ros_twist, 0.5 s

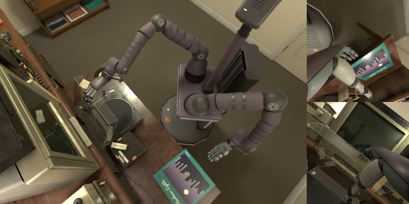R 716 202 342, 33 53 -78, 41 66 63, 114, tips 15 -24 137, 21 112 140, 4 109 141, -13 110 136, -28 112 118. L -82 486 116, 75 66 -10, 8 7 99, 114, tips 15 25 137, 21 -110 140, 4 -109 140, -12 -110 136, -28 -111 118. Camera 303 590 1297, 5 -38 -92, -100 -9 -1

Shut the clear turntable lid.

right_twist: {linear: {x: -0.110, y: -0.120, z: -0.095}, angular: {x: 0.06, y: -0.02, z: 0.16}}
right_gripper: {position: 0.114}
right_thumb: {thumb_x: 0.000, thumb_y: 0.000, thumb_z: 0.000}
right_index: {index_x: -0.001, index_y: -0.003, index_z: 0.001}
right_middle: {middle_x: 0.000, middle_y: 0.000, middle_z: 0.000}
right_ring: {ring_x: 0.000, ring_y: 0.000, ring_z: 0.000}
right_little: {little_x: 0.000, little_y: 0.000, little_z: 0.000}
left_twist: {linear: {x: -0.001, y: -0.001, z: 0.001}, angular: {x: 0.00, y: 0.00, z: 0.00}}
left_gripper: {position: 0.114}
left_thumb: {thumb_x: 0.000, thumb_y: 0.000, thumb_z: 0.000}
left_index: {index_x: 0.000, index_y: 0.000, index_z: 0.000}
left_middle: {middle_x: 0.000, middle_y: 0.000, middle_z: 0.000}
left_ring: {ring_x: 0.000, ring_y: 0.000, ring_z: 0.000}
left_little: {little_x: 0.000, little_y: 0.000, little_z: 0.000}
